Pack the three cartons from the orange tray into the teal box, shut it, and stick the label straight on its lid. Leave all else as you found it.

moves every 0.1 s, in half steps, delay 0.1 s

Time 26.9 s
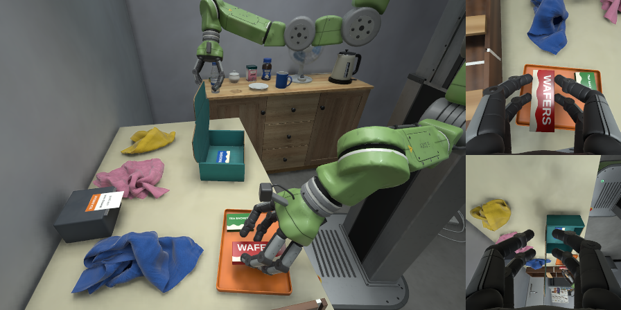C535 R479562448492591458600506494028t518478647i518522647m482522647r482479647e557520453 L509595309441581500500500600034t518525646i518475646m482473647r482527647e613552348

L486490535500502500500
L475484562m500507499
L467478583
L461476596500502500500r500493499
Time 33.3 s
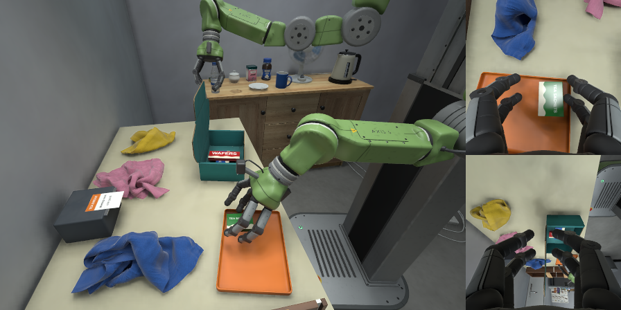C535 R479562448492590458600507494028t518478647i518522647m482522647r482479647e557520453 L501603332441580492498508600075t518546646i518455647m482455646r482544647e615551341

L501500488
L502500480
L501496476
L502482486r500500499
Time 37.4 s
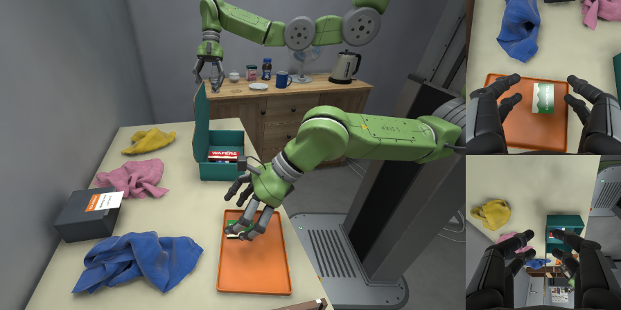C535 R479562448492590458600507494028t518478647i518522647m482522647r482479647e557520453 L501597330441580498497500600075t518546646i518455647m482455646r482545646e615550342

hold
L502510500500502500500t500494500i500506500m500506500r500494500
L502524502t500489500i500511500m500511500r500488500
L500530502t500488500i500512500m500512500r500488500
L502530500t500489500i500512500m500512500r500488500
L502524500t500497500i500506500m500506500r500495500
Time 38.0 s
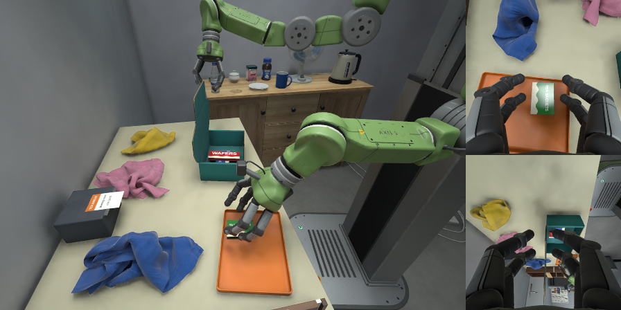C535 R479562448492590458600507494028t518478647i518522647m482522647r482479647e557520453 L501602331441581499498500600053t518534646i518465647m482465646r482535646e614551342

L502520500t500499500i500501500m500501500r500499500
L502512500t500499500i500502500m500501500r500499500
L502506498t500494499i500507499m500507499r500493499
Lt500493499i500509498m500509498r500491498
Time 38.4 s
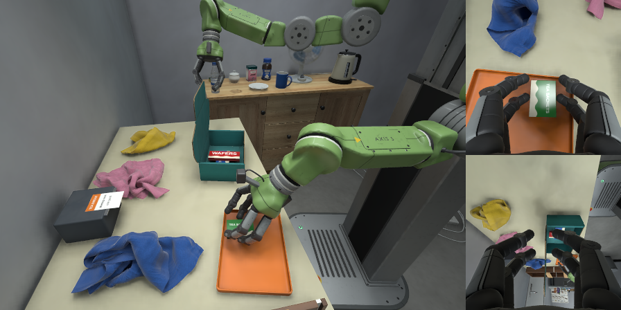C535 R479562448492591458600507494028t518478647i518522647m482522647r482479647e557520453 L501605331441581499498500600046t518531647i518469647m482469647r482531646e614551342

L502502500t500494499i500508498m500510498r500491498
L502502500t500502501i500497501m500501501r500499501
Lr500499501
hold
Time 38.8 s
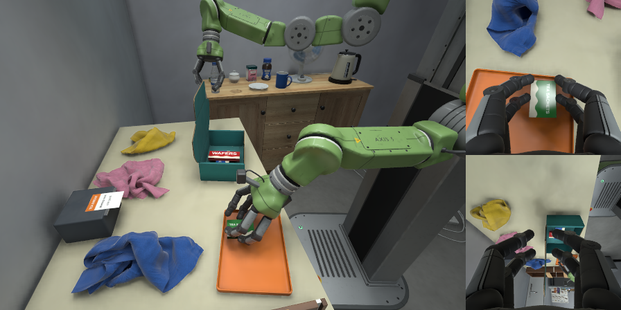C535 R479562448492590458600507494028t518478647i518522647m482522647r482479647e557520453 L501605331441580499498500600032t518525646i518477645m482471646r482530646e614551342

Lm500502500r500498500
Lr500497500
L502498500i500499500
L502490500
L500474498m500503499r500496500
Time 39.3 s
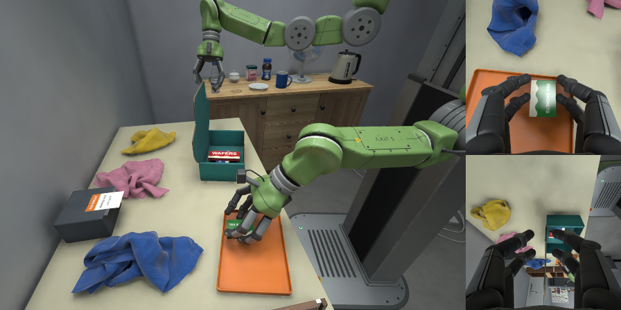C535 R479562448492590458600507494028t518478647i518522647m482522647r482479647e557520453 L501605331441581499498500600040t518528647i518472647m482470647r482530647e615551342

L500460498e500502500
L502454500m500504499r500496499e500502500
L502456500e498498500
L502470500r500496499e498496500
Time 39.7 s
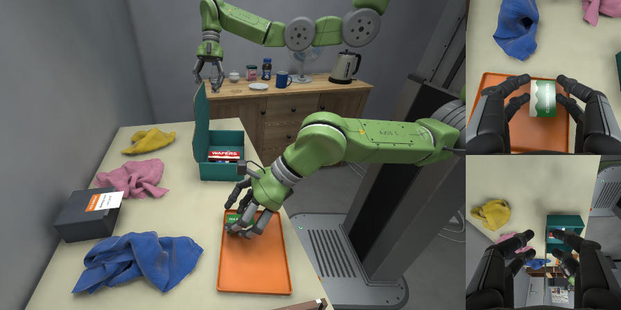C535 R479562448492591458600507494028t518478647i518522647m482522647r482479647e557520453 L501597331441580499498500600041t518528647i518472647m482470647r482530647e615551342

Le498500500
Lm500505499r500495499
L500498498
L500496502
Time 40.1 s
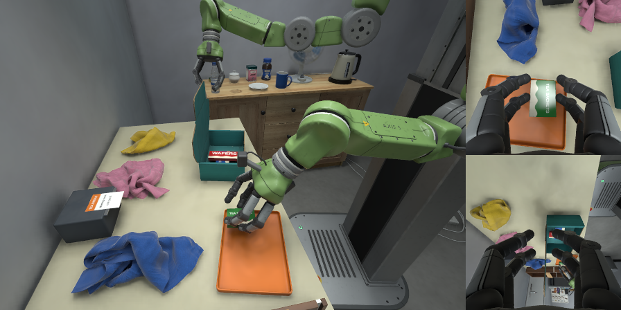C535 R479562448492590458600506494028t518478647i518522647m482522647r482479647e557520453 L501595331441581499498500600041t518528647i518472647m482470647r482530647e615551342

L498492516500502502500m500506499
L494488536
L489478563502502500500r500494499
L486470585502502500500r500494498
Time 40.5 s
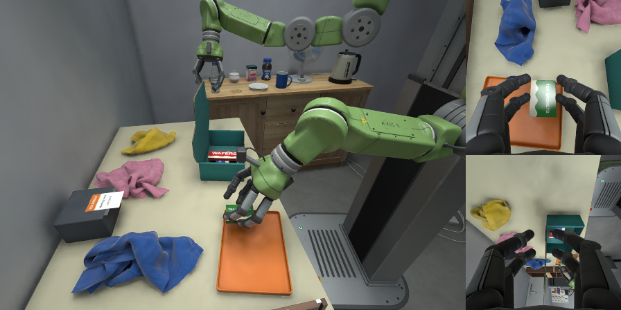C535 R479562448492591458600507494028t518478647i518522647m482522647r482479647e557520453 L500593336440580499499500600041t518528647i518471647m482470647r482530647e614550341

L485468599500504500500
L482468605500504500500m500507498
L482472607502504500500
L480476608502504500500
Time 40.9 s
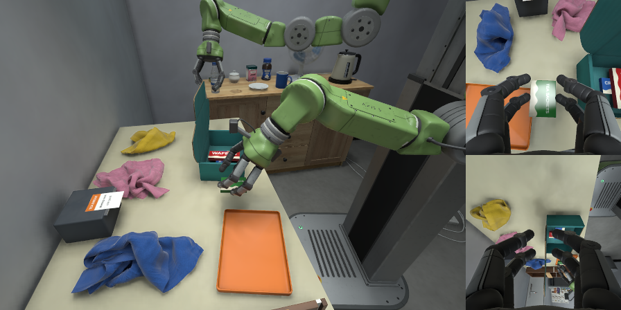C535 R479562448492591458600507494028t518478647i518522647m482522647r482479647e557520453 L497587354440580500501501600041t518529647i518471647m482470647r482529646e609550338

L482482609500504500500r500493499
L481486611500504500500
L482492609502504500500m500507499
L482500607502504500500
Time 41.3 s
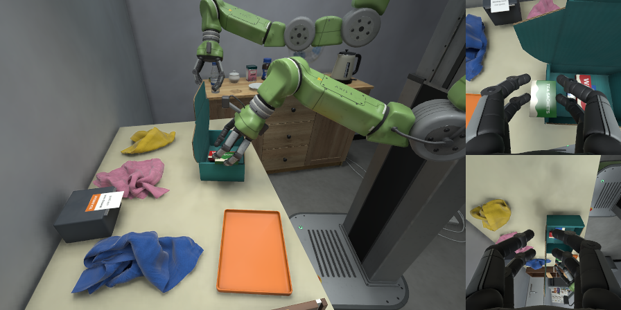C535 R479562448492591458600507494028t518478647i518522647m482522647r482479647e557520453 L492584380440580501503501600041t518529647i518471647m482471646r482530647e594550343

L487520595502504500500r500492499
L493544580
L498562556
L502564536r500492498
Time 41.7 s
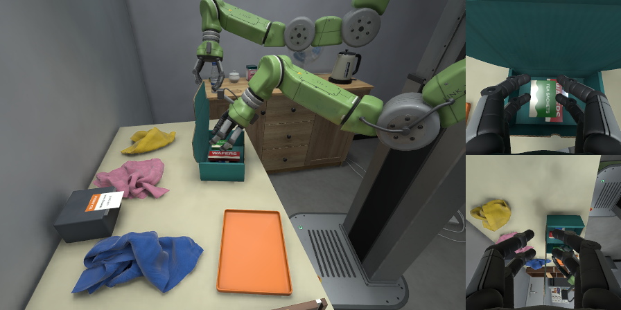C535 R479562448492591458600507494028t518478647i518522647m482522647r482479647e557520453 L489588397440580503505500600041t518529647i518471647m482471647r482530647e588549349

L504552517m500508499
L504536504
L502518498
Lr500492498
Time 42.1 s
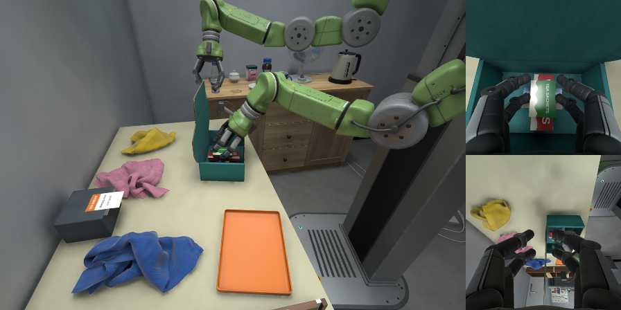C535 R479562448492590458600507494028t518478647i518522647m482522647r482479647e557520453 L489599402440580503505500600041t518529647i518471647m482470647r482529646e586550351

Lm500509498
hold
Lt500503500i500497500m500506499r500494499
Lt500508500i500492500m500500499r500501499
L500498498t500508500i500492500m500498499r500503500
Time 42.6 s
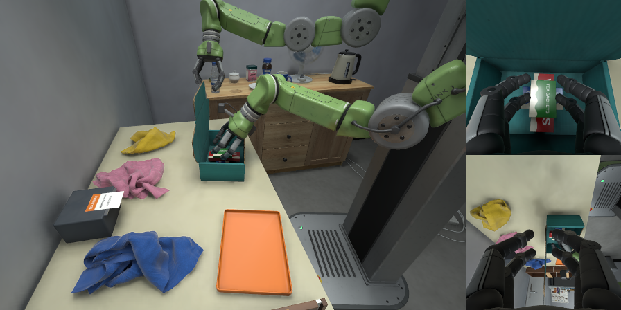C535 R479562448492590458600507494028t518478647i518522647m482522647r482479647e557520453 L489599402440580503505500600044t518530647i518470647m482470647r482529646e586550351

Lm500497499r500504500
L502492498m500496500r500504500
L502480498m500495501r500505500
L502464496500502500500i500499500m500495501
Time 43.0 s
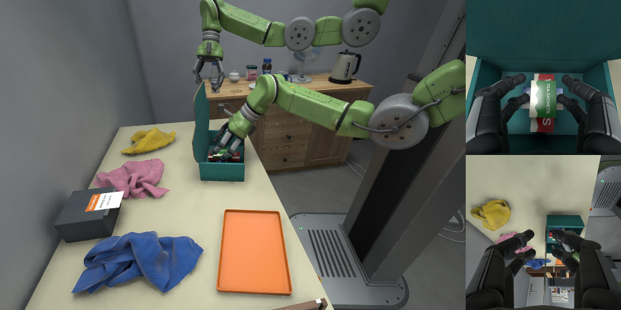C535 R479562448492590458600506494028t518478647i518522647m482522647r482479647e557520453 L489599402440580503505500600057t518537647i518463647m482467646r482534646e587550351

L508448485
L515442474
L515452474
L510466479
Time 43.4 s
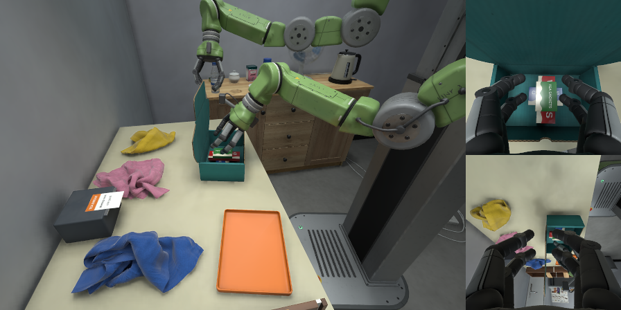C535 R479562448492590458600506494028t518478647i518522647m482522647r482479647e557520453 L491590400440580504506500600058t518537647i518463647m482463647r482537646e588549349

L505482489
L502494496
hold
hold
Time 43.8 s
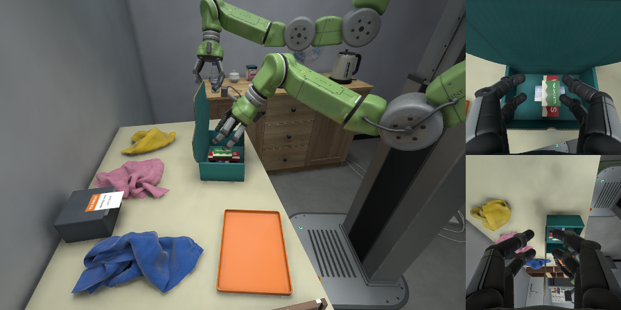C535 R479562448492590458600506494028t518478647i518522647m482522647r482479647e557520453 L492586397440580504506500600058t518537647i518463647m482463647r482537646e589549348

L503490492488518499500t500497500i500503500m500503500r500498501
L504482486476538495500t500491500i500508500m500509500r500492501
L502474482468556494500t500488500i500512500m500512500r500488500
L502472478462566494500t500488500i500512500m500512500r500488500
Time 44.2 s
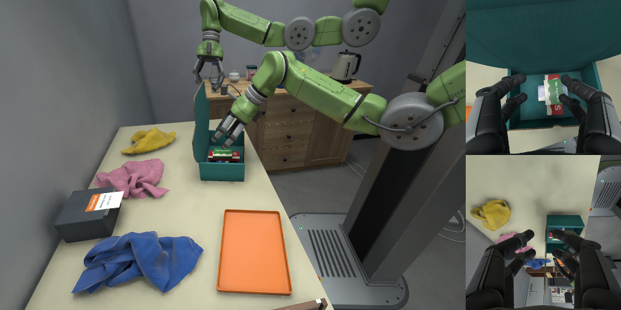C535 R479562448492590458600507494028t518478647i518522647m482522647r482479647e557520453 L492583396443582505524510597048t518531647i518467647m482468647r482532647e589548348

L503470476460572496500t500496499i500506499m500506499r500494499
L503470476462574496500t500498500i500502500m500502500r500498500
L502468478462576496500t500498500i500502500m500502500r500498500
L502470478464578498500t500494499i500507498m500507498r500493498
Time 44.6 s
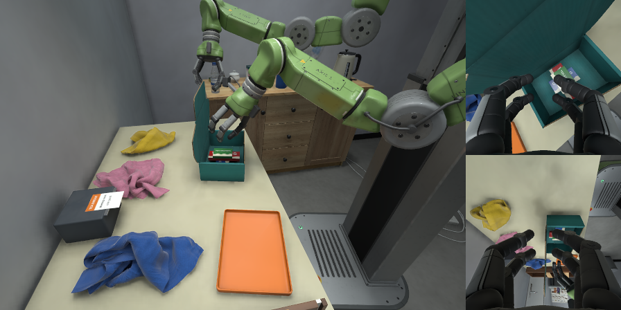C535 R479562448492590458600506494028t518478647i518522647m482522647r482479647e557520453 L493577391450586511568532566032t518524647i518476646m482476647r482524647e587546347

L502468478466578498500t500499500i500502500m500502500r500498500
L503470476468578500500
L502468478470578501500
L502470478472580503500
